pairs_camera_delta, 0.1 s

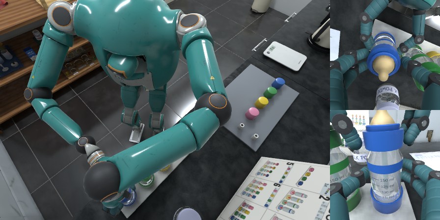R -137 285 589, 70 66 -28, -71 59 -38, 46, tips 0 -31 145, 12 32 146, -12 32 146. L -129 259 539, -4 51 86, 45 -76 47, 52, tips 0 35 146, 12 -34 147, -12 -34 147. Base. Camera 1536, 3 -51 -86

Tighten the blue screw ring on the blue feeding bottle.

R: position x=+0 y=+0 z=+0 rotation rx=+0.1 ry=+0.0 rz=+0.1 grip=-15 thumb thumb_x=+0 thumb_y=+33 thumb_z=-13 index index_x=+0 index_y=-28 index_z=-9 middle middle_x=+0 middle_y=-27 middle_z=-8 | L: position x=-1 y=+0 z=+0 rotation rx=+1.0 ry=-13.2 rz=-22.2 grip=+1 thumb thumb_x=+0 thumb_y=+0 thumb_z=+0 index index_x=+0 index_y=+0 index_z=+0 middle middle_x=+0 middle_y=+0 middle_z=+0 | base forward=+0 left=+0 turn_left=+0.0
